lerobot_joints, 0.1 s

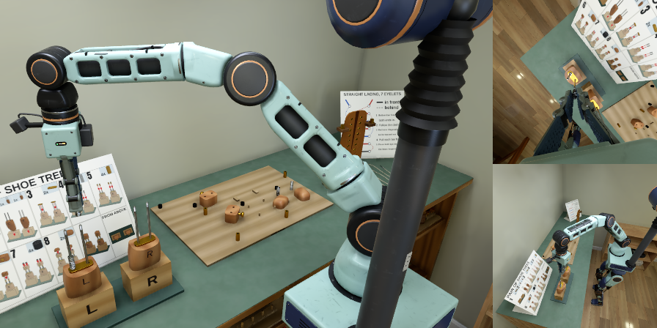R joints -33 42 23 55 -14 85 -16, 465 434 338, 0 2 -100, 93 -38 -1, 11. Torso joints 438. Base. Camera -309 594 811, 69 -55 -47, -61 -79 3
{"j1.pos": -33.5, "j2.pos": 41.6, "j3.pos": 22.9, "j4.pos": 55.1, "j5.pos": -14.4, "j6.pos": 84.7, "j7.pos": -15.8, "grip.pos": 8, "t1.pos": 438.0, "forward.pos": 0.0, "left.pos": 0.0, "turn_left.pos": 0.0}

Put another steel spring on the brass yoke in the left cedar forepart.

{"j1.pos": -32.6, "j2.pos": 40.6, "j3.pos": 23.2, "j4.pos": 57.8, "j5.pos": -13.9, "j6.pos": 82.2, "j7.pos": -15.9, "grip.pos": 0, "t1.pos": 438.0, "forward.pos": 0.0, "left.pos": 0.0, "turn_left.pos": 0.0}
